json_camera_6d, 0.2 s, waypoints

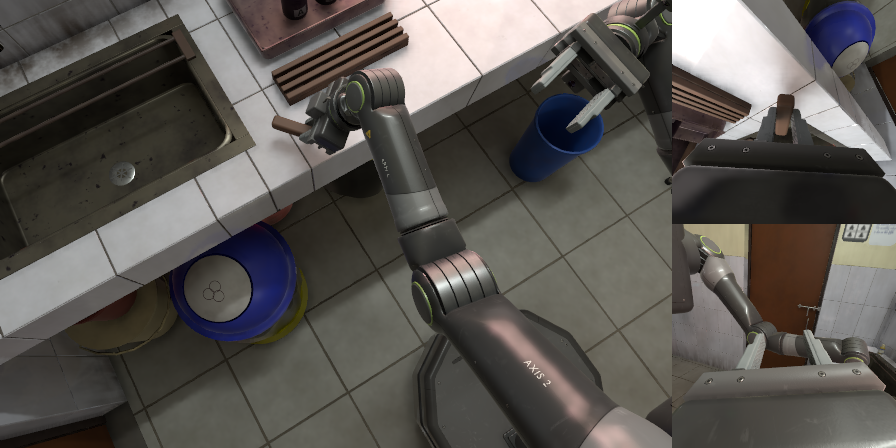R 279 -151 564, -69 64 -32, -68 -74 -1, 55. L -47 -168 817, -49 7 87, -32 91 -25, 21. Camera 1623, 0 -28 -96
{"right": {"position": [0.279, -0.151, 0.564], "rotation": [0.242, -0.211, -0.947, -0.678, -0.735, -0.010], "gripper": 0.055}, "left": {"position": [-0.047, -0.168, 0.817], "rotation": [0.810, 0.400, 0.428, -0.320, 0.914, -0.250], "gripper": 0.021}}

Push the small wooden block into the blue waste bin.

{"right": {"position": [0.280, -0.150, 0.564], "rotation": [0.242, -0.211, -0.947, -0.678, -0.735, -0.009], "gripper": 0.055}, "left": {"position": [-0.034, -0.163, 0.788], "rotation": [0.750, 0.506, 0.426, -0.457, 0.862, -0.220], "gripper": 0.016}}
